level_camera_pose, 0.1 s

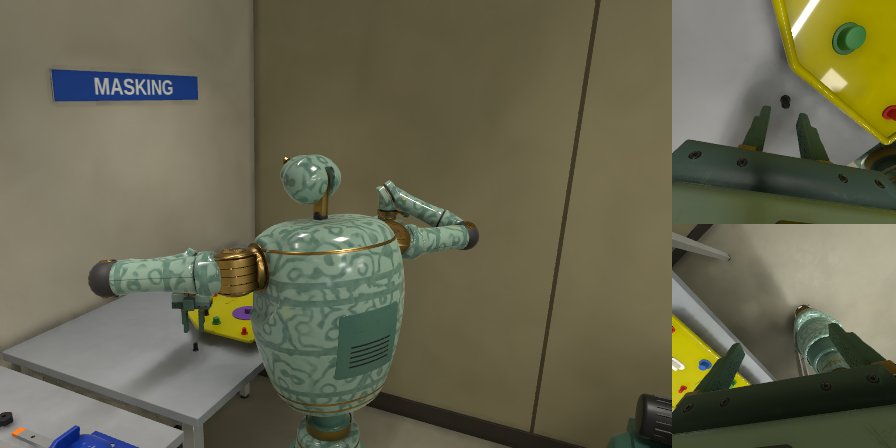R 192 553 1705, 1 100 -1, 72 -1 -69, 110. L -407 721 1417, 1 100 0, 100 -1 1, 34. Base. Camera 794, 1 26 97, 100 -3 0
R548638676501600499572499431110 L398680604501600500600499501034 B500500500

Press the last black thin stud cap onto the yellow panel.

L399685604
